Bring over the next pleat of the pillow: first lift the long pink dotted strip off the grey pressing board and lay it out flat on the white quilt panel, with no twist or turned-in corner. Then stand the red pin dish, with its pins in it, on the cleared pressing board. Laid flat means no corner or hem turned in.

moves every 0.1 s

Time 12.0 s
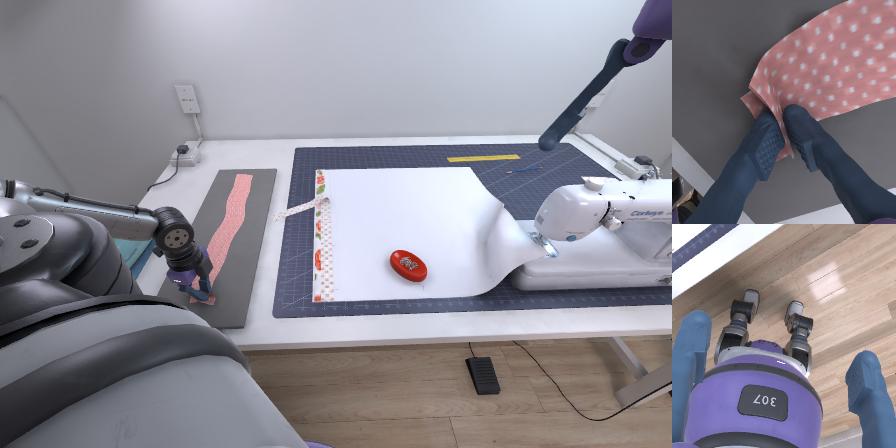C541 R568533309500600500573500432100e603498239 L425649355500600500516500599002e383540312

L500494508503501499500
L499485517506502499500
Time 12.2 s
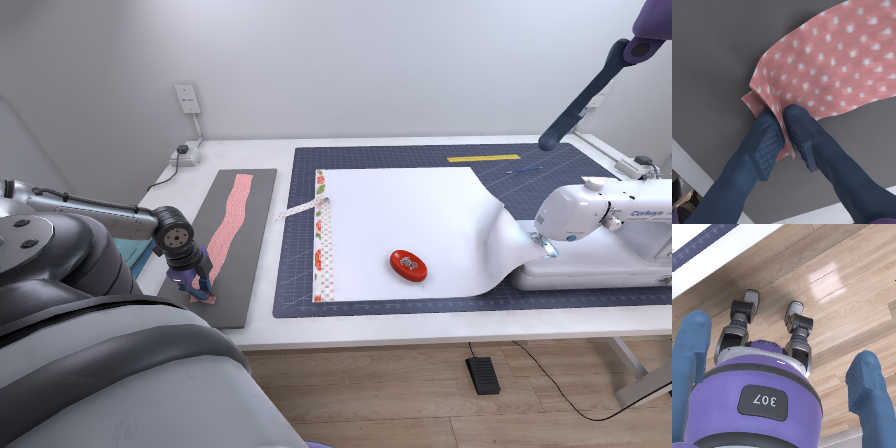C541 R568533309500600500573500432100e603498239 L425648356500600502517498599002e383540312

L499473525507501499500
L498463530508500499500e493500484
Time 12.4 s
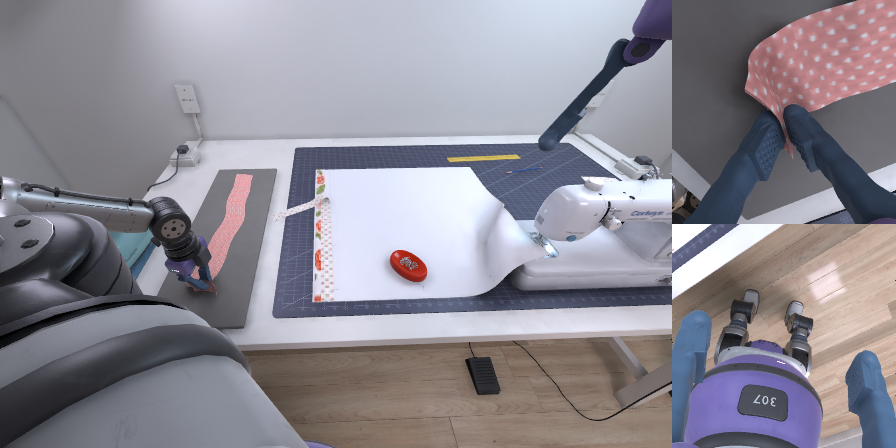C541 R568533309500600500573500432100e603498239 L424643361501600507518493598002e382539309

L498452534509498500500e493501483
L499443537511497501500e495500487
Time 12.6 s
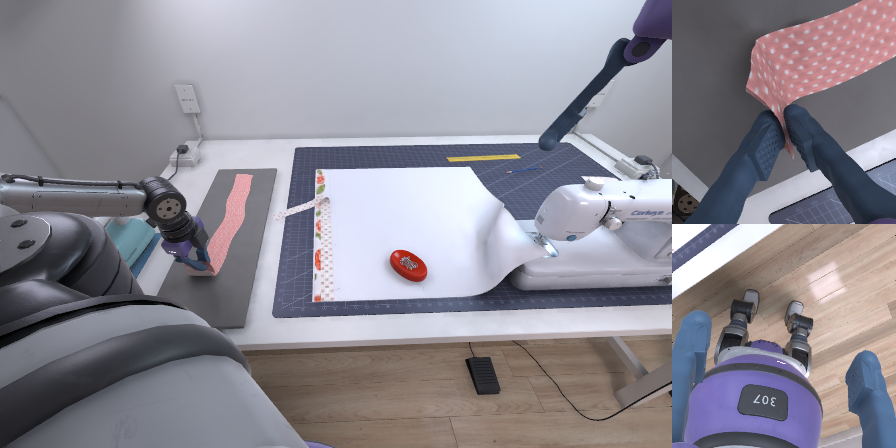C541 R568533309500600500573500432100e603498239 L424632369502599514516486598002e380539305

L499437538511496503500e497500493
L498434537512495505500e499500499
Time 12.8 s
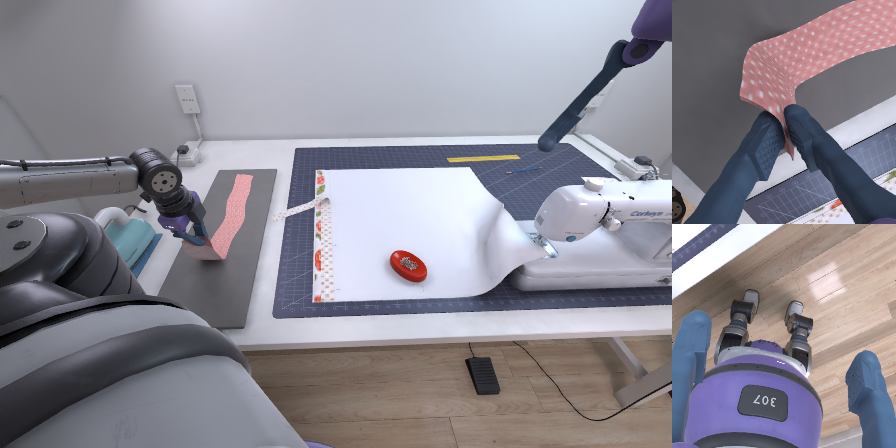C541 R568533309500600500573500432100e603498240 L424618377499598522514478597002e380540303

L498433537512494506500e501500505
L498433536513494506500e504500512
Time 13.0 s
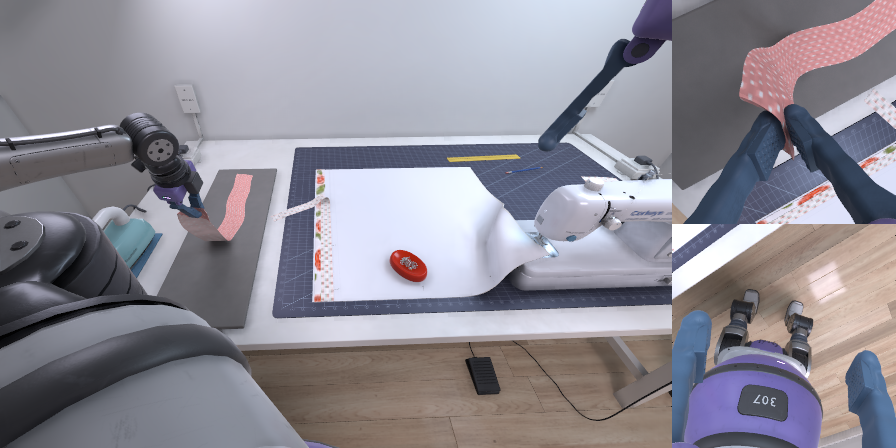C541 R568533309500600500573500432100e603498239 L423603385494595531511470595002e380539304

L499433536513495506500e505501515
L500433535513496507500e507500520
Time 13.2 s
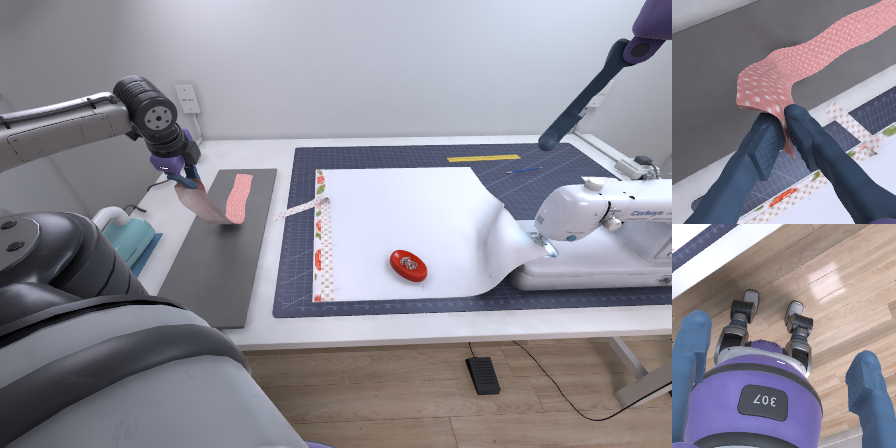C541 R568533309500600500573500432100e603498239 L423588393489591540509461592002e381539307

L502433534514497506500e509499522
L505433533514499504500e510500523
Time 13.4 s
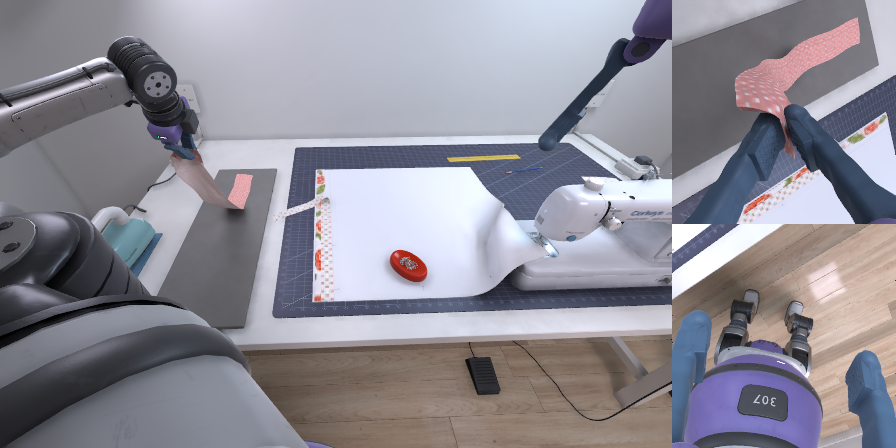C541 R568533309500600500573500432100e603498239 L423574400484586548509453588002e383539312

L508433532514501503500e512499526
L511433531515502502500e515499527
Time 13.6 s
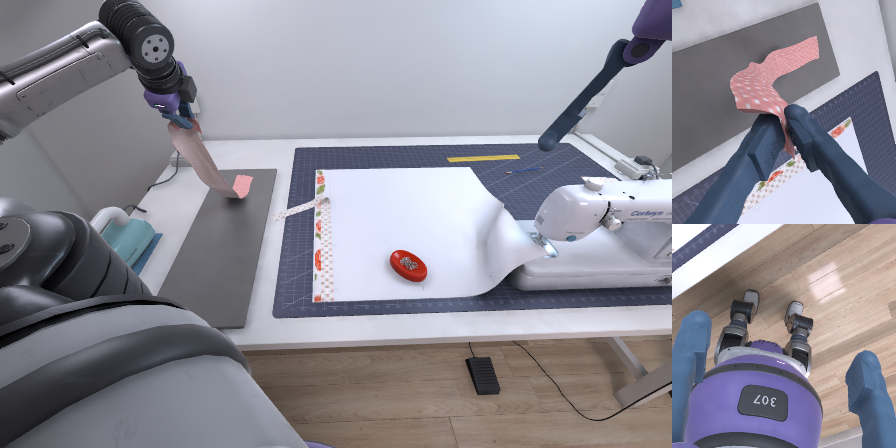C541 R568533309500600500573500432100e603498239 L425559407483580557510444582002e386539317

L515433530515503501500
L518434529515503501500
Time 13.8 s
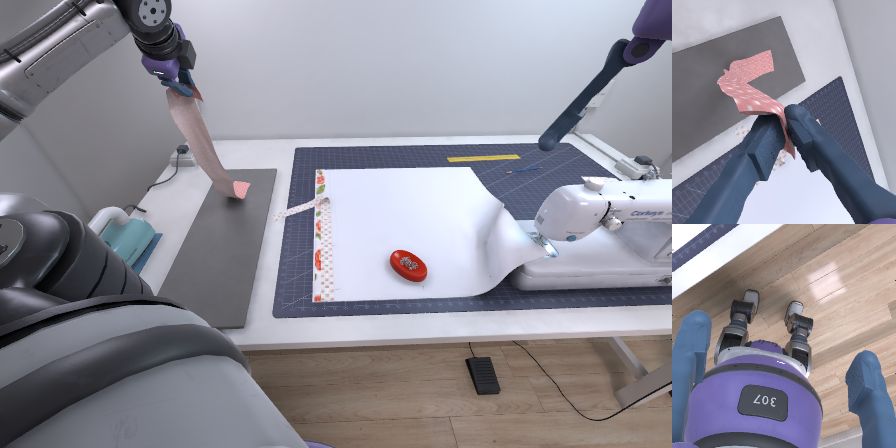C541 R568533309500600500573500432100e603498239 L428544414484574566512436575002e390539323

L522438530515503501500
L527442530515503501500
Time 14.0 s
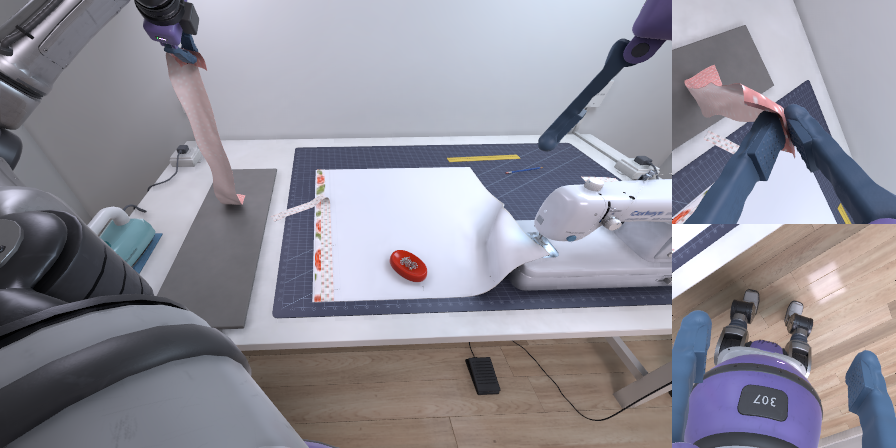C541 R568533309500600500573500432100e603498239 L432530420485566573514428568002e395537330

L534447528515503500500
L541454526515503500500
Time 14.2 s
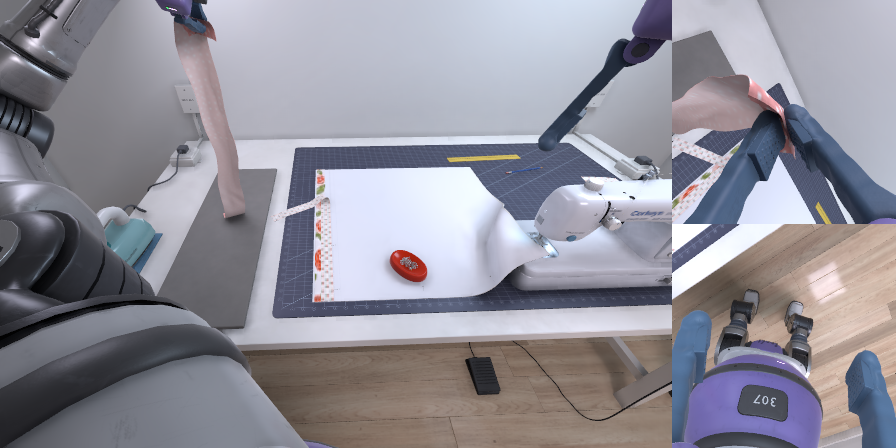C541 R568533309500600500573500432100e603498239 L439518426487558580516421560002e402535337

L548462522515503501500
L553469517515503501500
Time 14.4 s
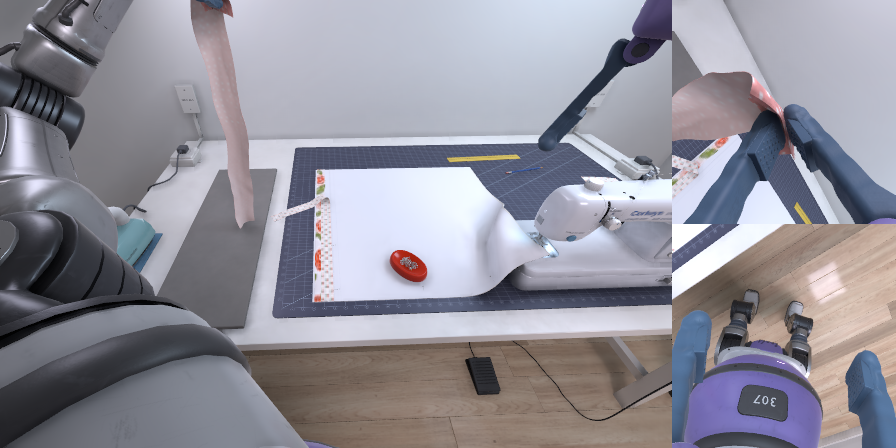C541 R568533309500600500573500432100e603498239 L449510431488549586517415550002e409534343

L559478511515503501500e528493518
L562486506514503500500
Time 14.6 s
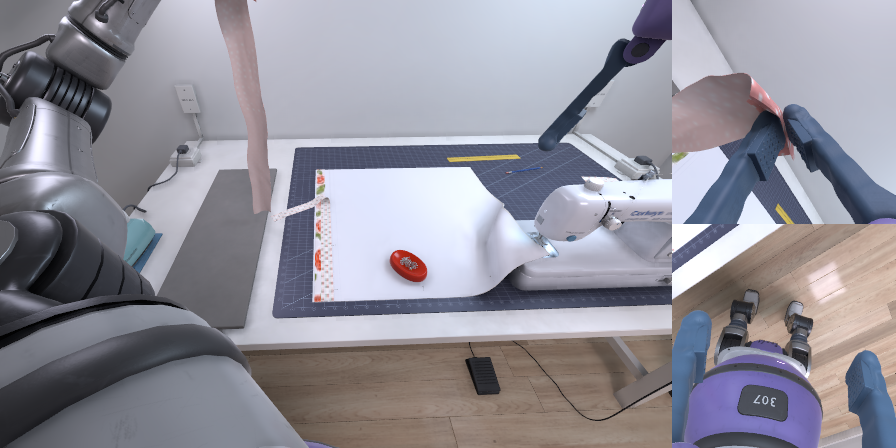C541 R568533309500600500573500432100e603498239 L462504433490539591519410540002e416532348

L562493505513503500500
L562499508512503500500
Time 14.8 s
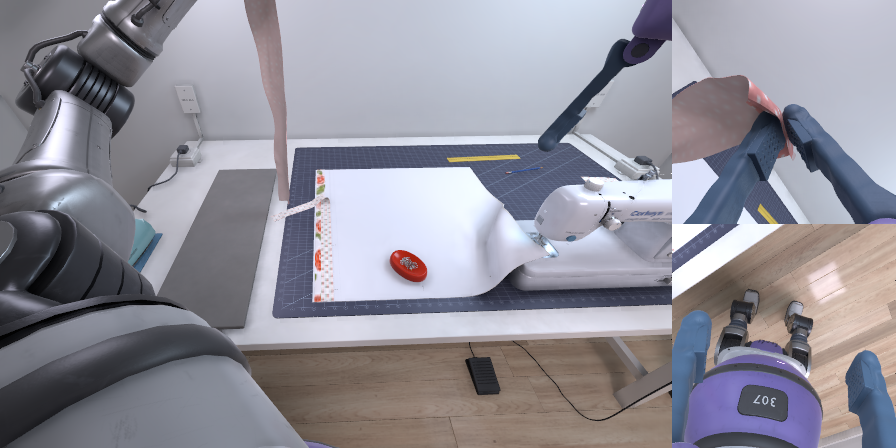C541 R568533309500600500573500432100e603498239 L476503434492530595519407531002e422532351

L558501515512503500500
L552501523511503501500
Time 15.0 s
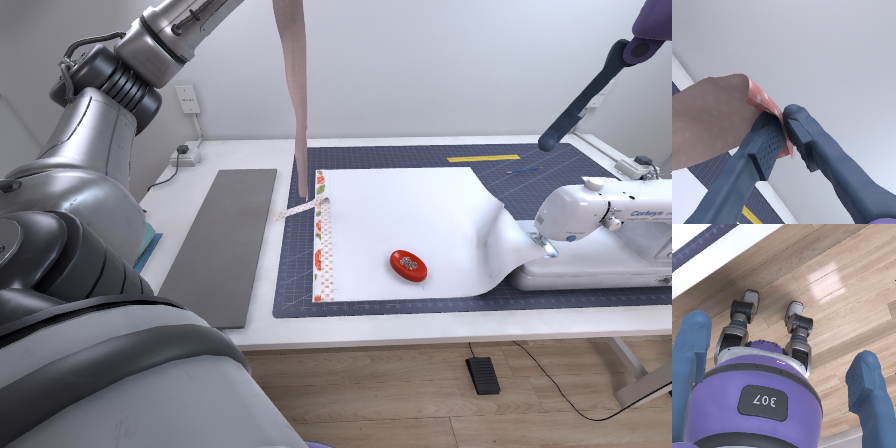C541 R568533309500600500573500432100e603498239 L489503437494521597520404522002e430532354

L544501533511503501500e536499511
L538500543511502500500e538498509
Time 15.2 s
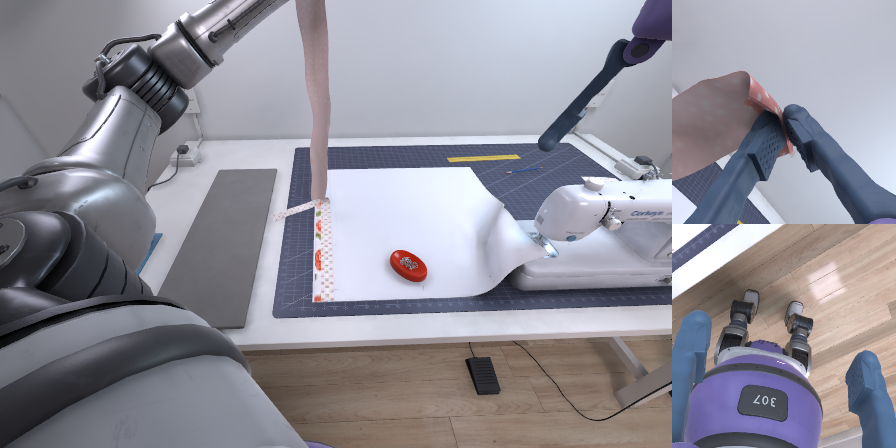C541 R568533309500600500573500432100e603498239 L499503444495514599521403514002e439532357

L530500551510502500500
L523501555509503500500
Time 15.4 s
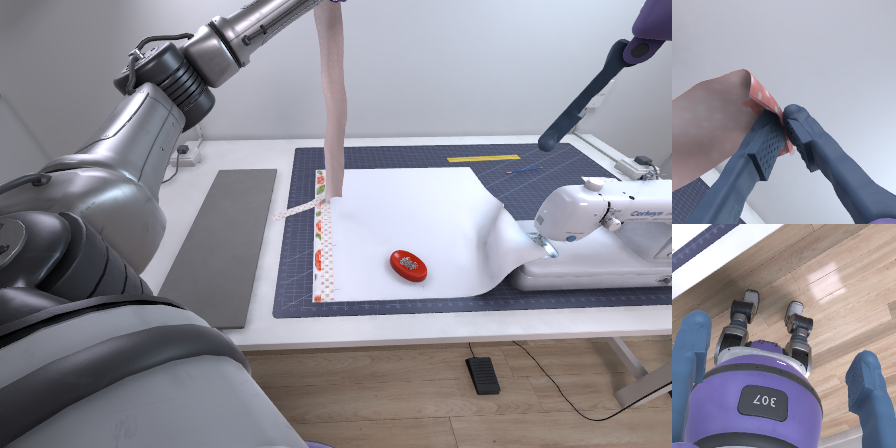C541 R568533309500600500573500432100e603498239 L507503456496506600521402507002e448532359

L514501552508503500500
L508500546507502500500
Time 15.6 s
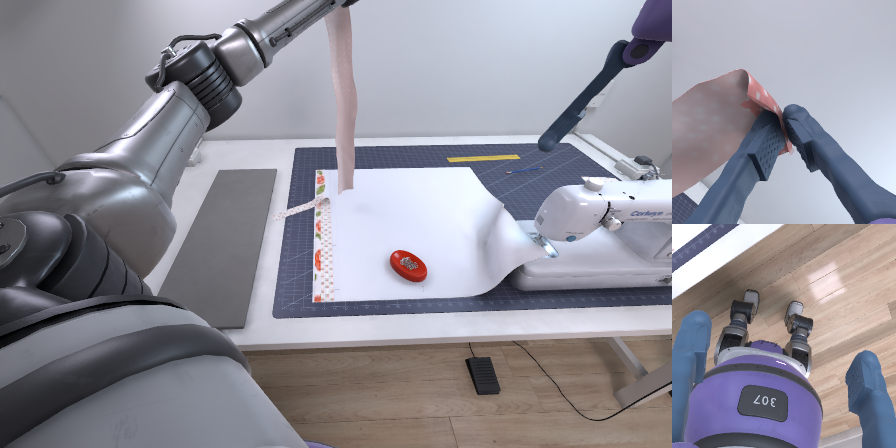C541 R568534309500600500573500432100e603498239 L511503467499500600521402501002e458531359

L503500534
L500500522
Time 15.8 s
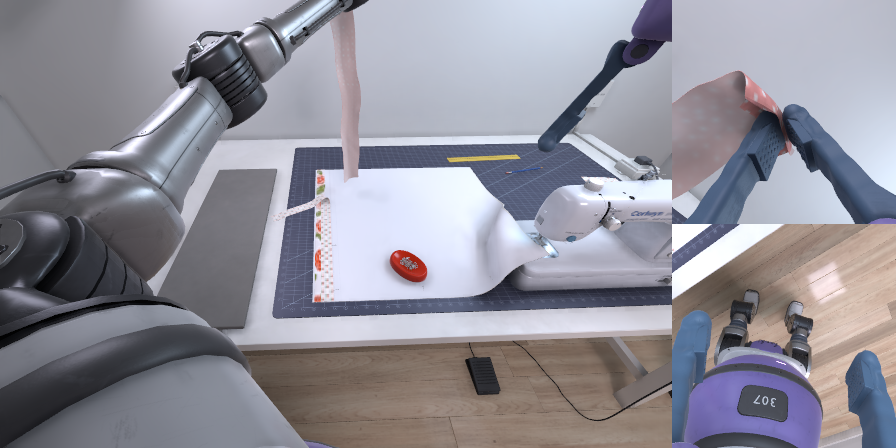C541 R568534309500600500573500432100e603498239 L512503474499497600521402497002e467529358

L497502510
L497508501
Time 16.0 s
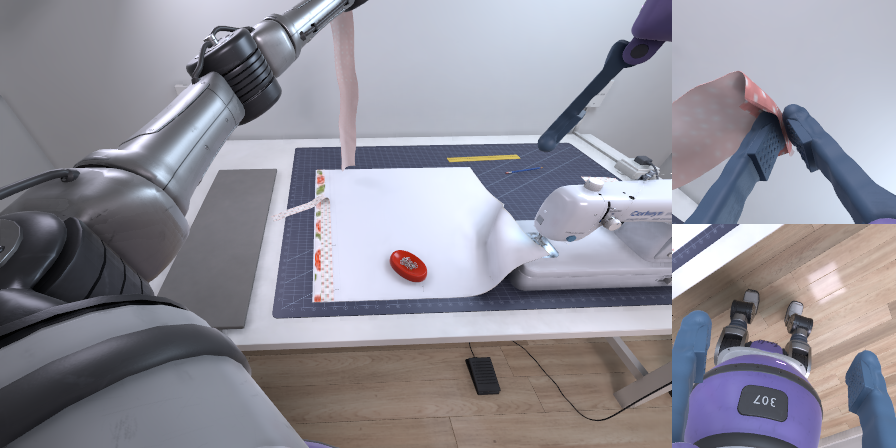C541 R568534309500600500573500432100e603498239 L512503478500497600521402497002e471528358

L497524490
L499539480
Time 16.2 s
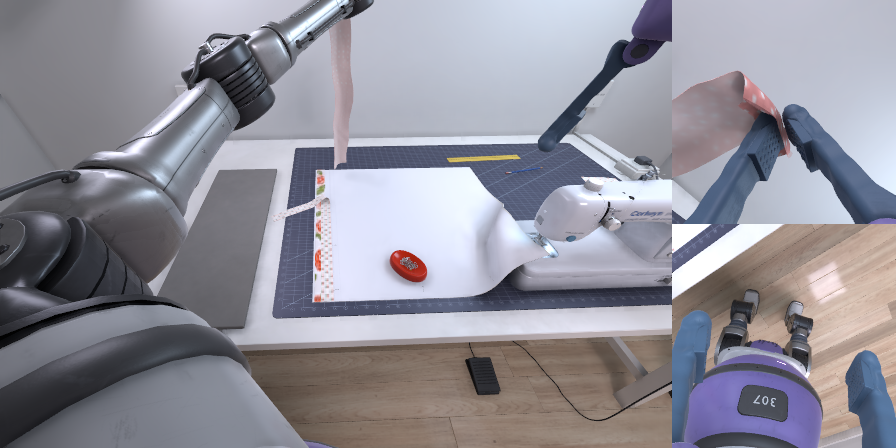C541 R568534309500600500573500432100e603498239 L512508476499497600521402497002e466532359

L500550471498499500500e458528502
L503559458491498500500e461522499
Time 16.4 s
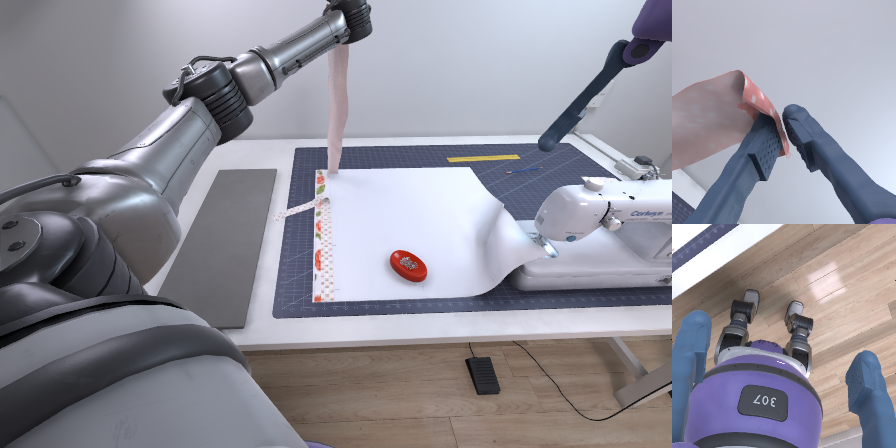C541 R568533309500600500573500432100e603498239 L512519469499498600521402498002e457538359

L506566446484496500500
L507569439479495499500
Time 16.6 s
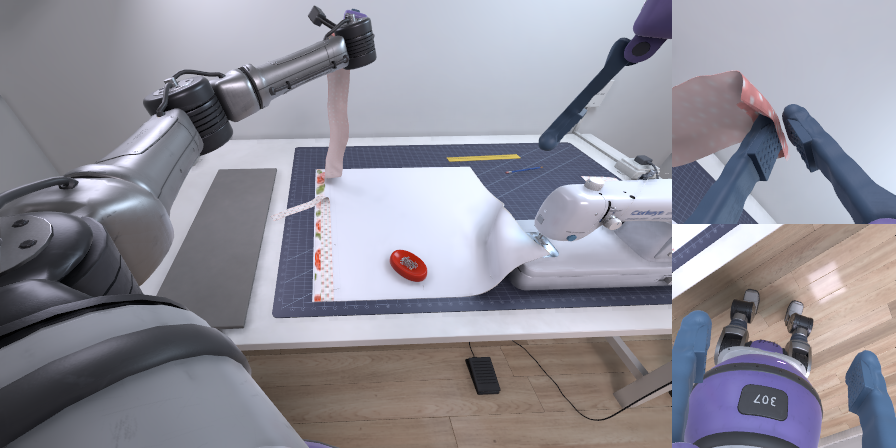C541 R568533309500600500573500432100e603497239 L513529461498505600521402506002e449543359

L507567435476495499500
L505558432477495500500
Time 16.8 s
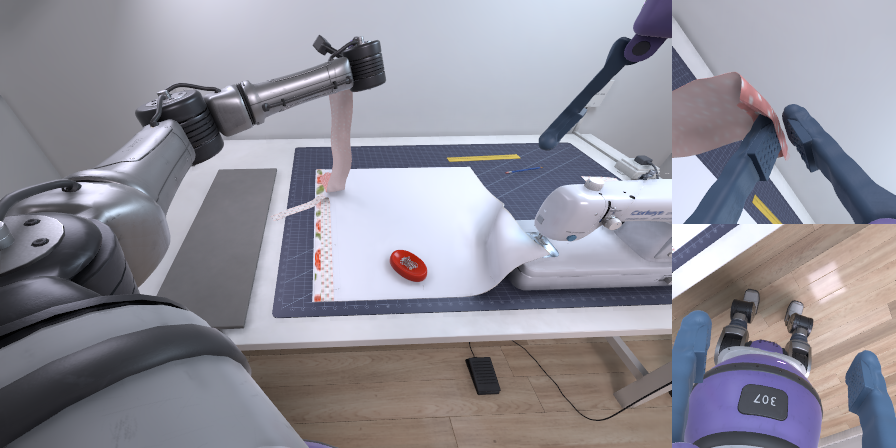C541 R568533309500600500573500432100e603497239 L515548443494525597519405526002e446546358

L504549432479495500500e494508498
L504546436479496499500e499506499
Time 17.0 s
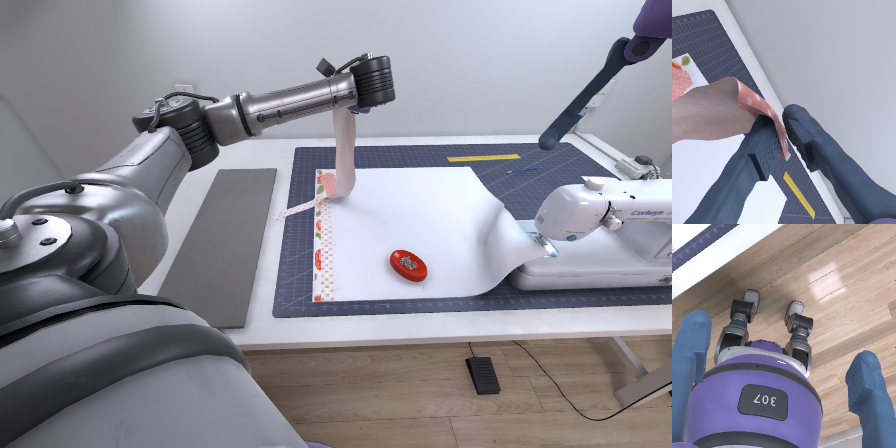C541 R568533309500600500573500432100e603498239 L516559428491540591518410541002e444548358

L505547440478496499500
L505548442477497498500
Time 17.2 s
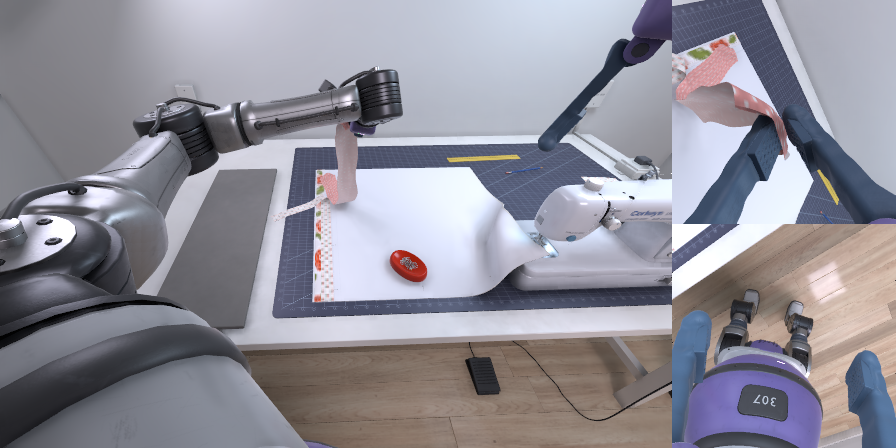C541 R568533309500600500573500432100e603498240 L516569415489553584516418554002e444551358

L505549442477499497500
L504550443476500497500
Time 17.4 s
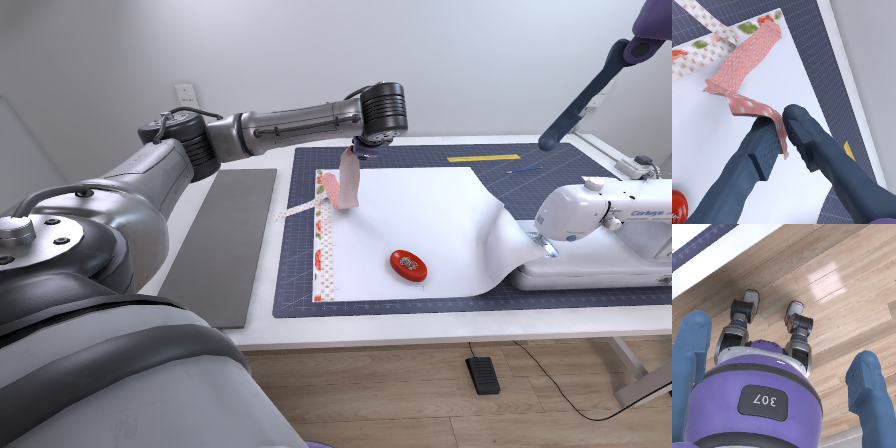C541 R568533309500600500573500432100e603498239 L517580402490567574514427567002e444554357

L503552445475501497500
L504553447475502496500
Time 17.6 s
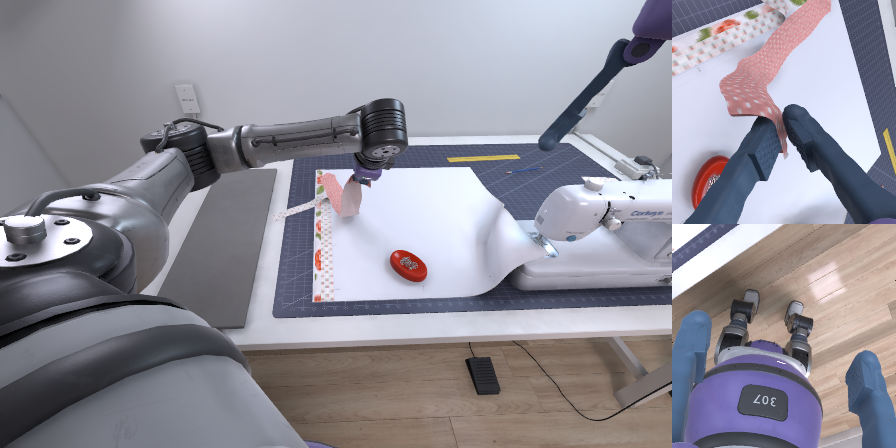C541 R568533309500600500573500432100e603498239 L518591390492579561513440579002e443558356

L504554450475502496500e493515495
L503555455475503496500e493514494
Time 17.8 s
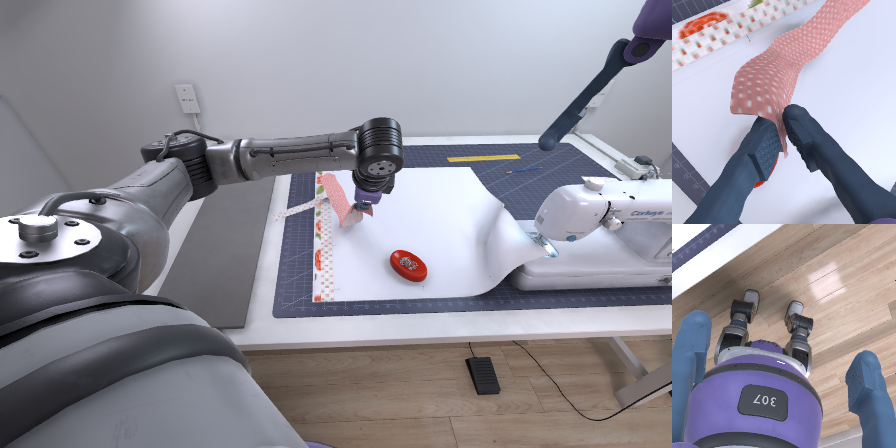C541 R568533309500600500573500432100e603498239 L519603379495589545513456589002e442561355

L503556459476504497500
L503557462478504498500
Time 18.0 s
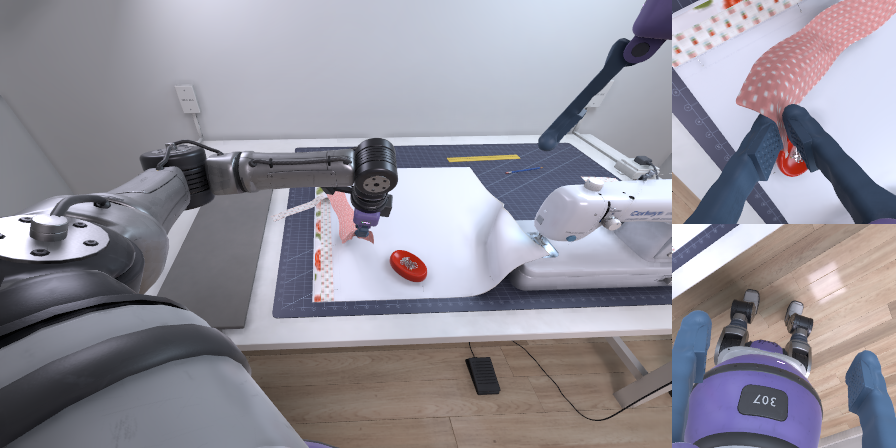C541 R568533309500600500573500432100e603498239 L519615370498596529515472595002e440565353

L504555466480504498500
L503549472484503498500
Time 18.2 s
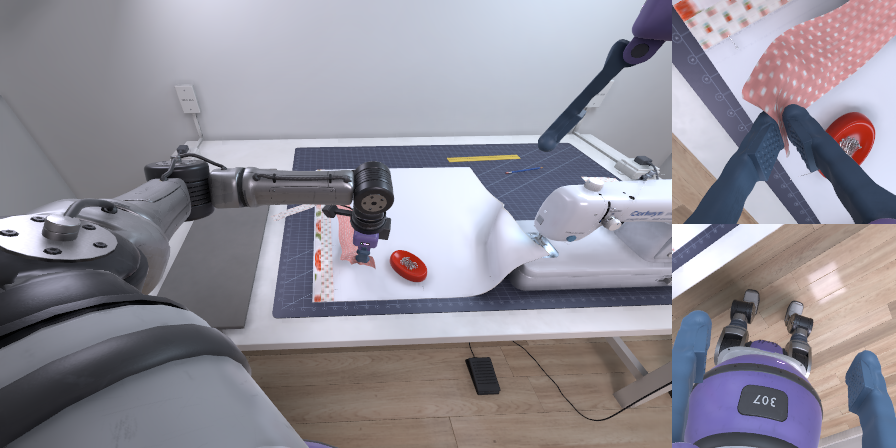C541 R568533309500600500573500432100e603498239 L520628362500599513518487598002e440570351

L502542478488502499500
L501531486493501500500
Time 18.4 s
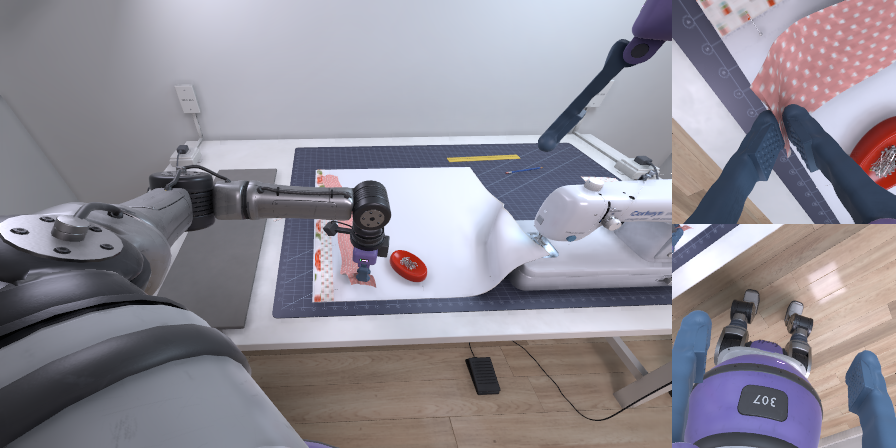C541 R568533309500600500573500432100e603498239 L521637357501600504519496598002e441574350

L501520491496501500500
L500509496498500500500
